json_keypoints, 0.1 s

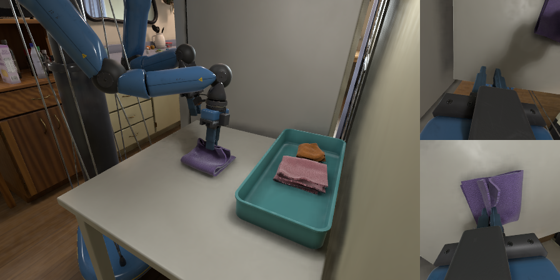R 471 55 854, -1 -18 -98, -5 -98 18, 8. L 301 208 892, 18 0 -98, -1 -100 -1, 20. Base. Camera 824 -530 1218, -47 76 -45, 85 53 0
{"right": {"points": [472.1, 76.0, 972.1, 471.5, 68.4, 851.5, 470.0, 40.9, 856.6]}, "left": {"points": [280.1, 207.6, 1010.0, 301.1, 188.2, 891.8, 301.3, 227.9, 892.0]}, "base": [0.0, 0.0, 0.000]}

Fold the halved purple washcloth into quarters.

{"right": {"points": [471.9, 88.7, 954.4, 471.8, 77.9, 834.2, 470.7, 52.8, 839.2]}, "left": {"points": [280.2, 207.7, 1010.1, 301.2, 188.3, 891.8, 301.4, 228.0, 892.0]}, "base": [0.0, 0.1, 0.000]}
